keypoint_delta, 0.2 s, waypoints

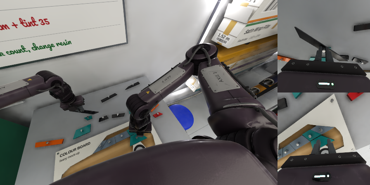R 10 582 152, 1 100 0, 100 -1 -4, 24. L -386 573 289, 0 100 0, 93 0 37, 11. Base. Camera 641, 0 79 61, 100 0 0

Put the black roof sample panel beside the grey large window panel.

R526497527504500519495500482 L552496477492501485510500512 B500500500
